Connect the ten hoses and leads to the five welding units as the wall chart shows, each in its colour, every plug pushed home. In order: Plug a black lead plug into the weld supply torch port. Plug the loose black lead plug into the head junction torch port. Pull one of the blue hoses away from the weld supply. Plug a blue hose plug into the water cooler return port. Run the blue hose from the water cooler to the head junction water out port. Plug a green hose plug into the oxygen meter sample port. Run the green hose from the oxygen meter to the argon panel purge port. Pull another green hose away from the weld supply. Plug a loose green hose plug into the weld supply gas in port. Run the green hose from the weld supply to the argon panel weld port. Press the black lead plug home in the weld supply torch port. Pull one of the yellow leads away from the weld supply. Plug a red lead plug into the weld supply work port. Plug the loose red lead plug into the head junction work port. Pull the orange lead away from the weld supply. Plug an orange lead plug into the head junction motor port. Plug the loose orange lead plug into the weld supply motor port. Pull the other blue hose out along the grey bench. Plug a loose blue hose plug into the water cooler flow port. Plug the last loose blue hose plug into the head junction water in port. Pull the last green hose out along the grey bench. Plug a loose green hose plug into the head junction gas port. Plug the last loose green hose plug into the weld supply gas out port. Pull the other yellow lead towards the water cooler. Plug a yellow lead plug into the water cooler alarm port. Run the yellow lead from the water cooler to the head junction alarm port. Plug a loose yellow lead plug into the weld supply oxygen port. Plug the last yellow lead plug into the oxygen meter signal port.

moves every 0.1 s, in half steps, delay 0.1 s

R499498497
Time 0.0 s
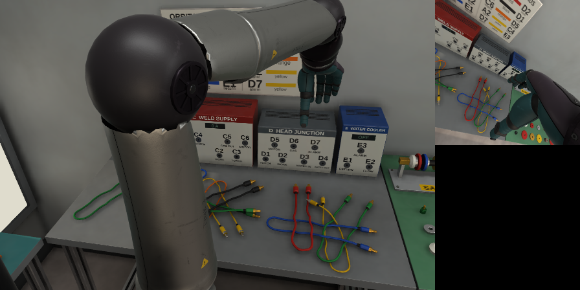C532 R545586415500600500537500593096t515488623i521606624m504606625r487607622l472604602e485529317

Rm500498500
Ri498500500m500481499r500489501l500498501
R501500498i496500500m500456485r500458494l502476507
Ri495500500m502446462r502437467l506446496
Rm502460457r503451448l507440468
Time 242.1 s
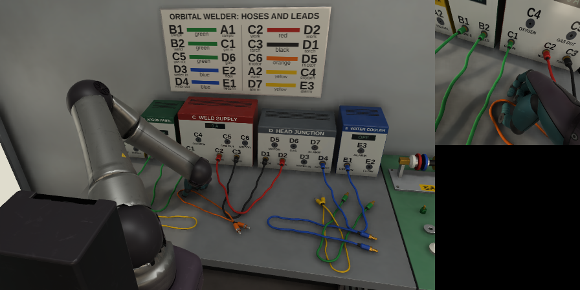C532 R465694484461591513530499595007t518531606i518562608m507544574r490540566l479539560e423584432

hold
Rt499505500i500495500
hold
hold
Ri500495500
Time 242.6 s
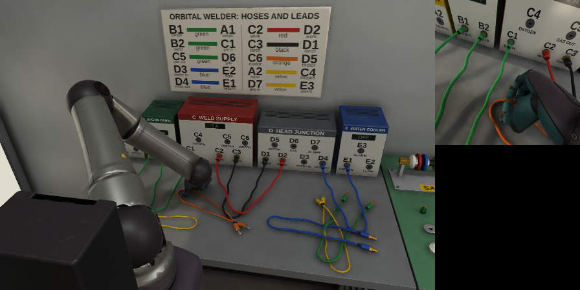C532 R465694484461591513530499595001t518535606i518558607m507544574r490540566l479539560e423584432

hold
Rt500496501i501496501
Rt499497500i500498500
Rt500501500i500498499m499500499r500500499l500500499
Rt500506498i501496497m500500497r500500497l500500497
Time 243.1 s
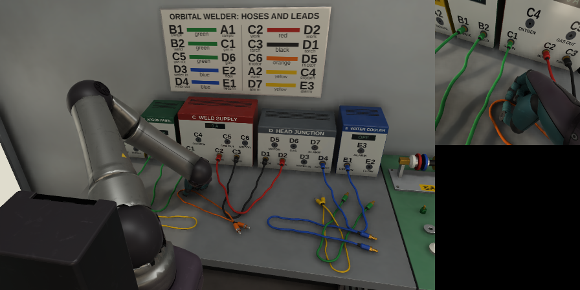C532 R465694484461591513530499595000t518535606i519553608m507544574r490540566l479539560e424584432

R501502496t500508497i501494496
R501496498i501495497m500500497r500500497l501500497
R501490498t500506498m500500497r500500497l501501497
R501476498m500500497r500500497
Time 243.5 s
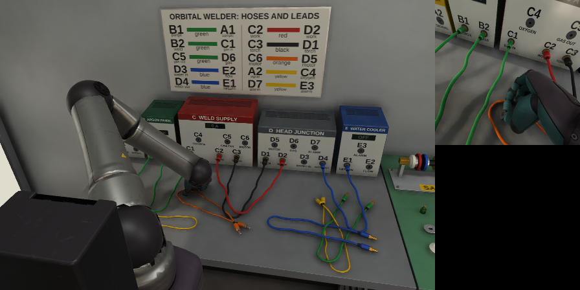C532 R465694484461591513530499595000t518537605i519552606m507544571r490540563l479539557e423584432

R501458498i501495498m500500497r500500497l500500498
R501446498t500503499i500497499m500500497r500501497l500500498
R499442497m500500497l500500498e499454476
R502452497m500500497l500501499e499464480
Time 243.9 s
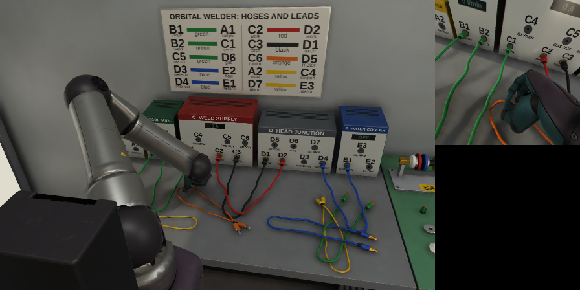C532 R465689484461591513530499595000t518538606i519552607m507544567r490540559l479540554e424579429

Rr499502499l500501499
R501486498
hold
Rm500500501
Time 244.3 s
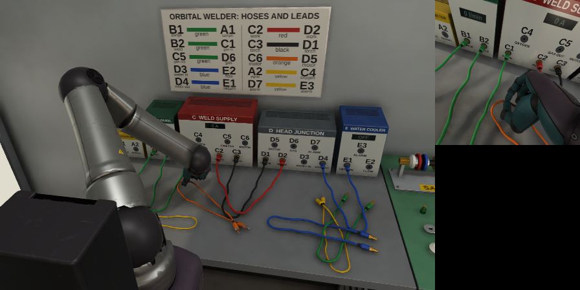C532 R465684484461591513530499595000t518538606i519552607m507544564r490542557l478541552e423575427

hold
hold
R503474495t500505498i501496498m500501500
R507448490i501495498m500501499r500500499
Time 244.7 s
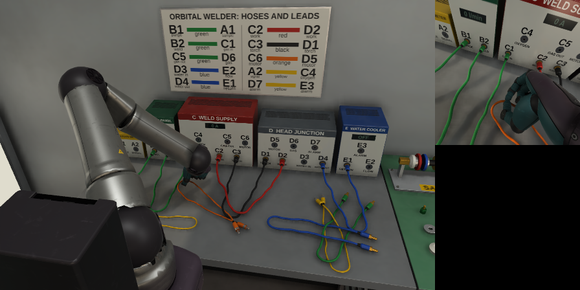C532 R465683484461591513530499595000t518538606i519552607m507544565r490542557l478541552e423575427

R512410486m500501498r500501499l500501499e506430454
R515384481t501506497e511412436
R519366479i501495497r500501499e514402421
R521358475e519400409
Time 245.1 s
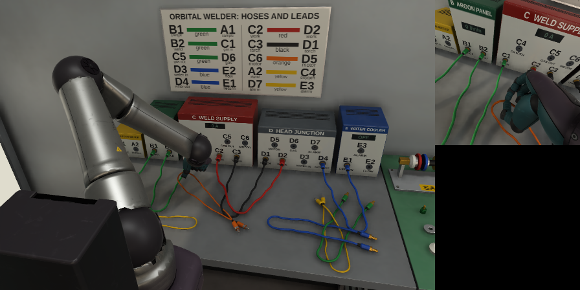C532 R467672482462591513530499595000t518538606i519551608m507545563r490543557l478542551e424565421

R523356472t500508496i501493496e520404403
R524358470t500509495i501492495e520414401
R526366467t501510494i502491494
R528374468t501512493i502490493
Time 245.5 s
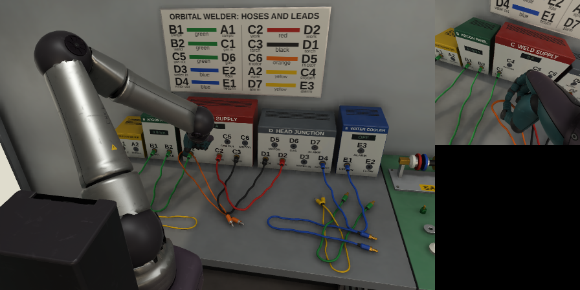C532 R470649479461591513530499595000t518538607i520551608m507545563r490543556l478542551e427550406

R528384468t501513493i501489493
R528392468t502514492i503488492
R528400468
R527404470e513472437
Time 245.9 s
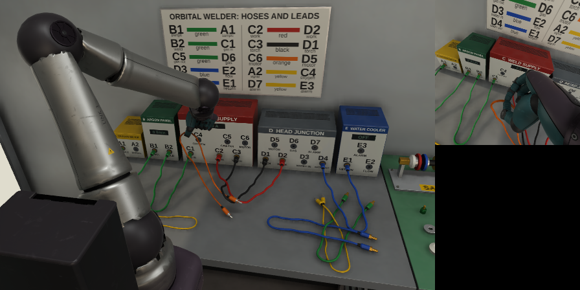C532 R474630474461591513530499595000t518538607i519551608m507545563r490543556l478542551e431540391

R523406472
R520406477
R514408483
R509414489
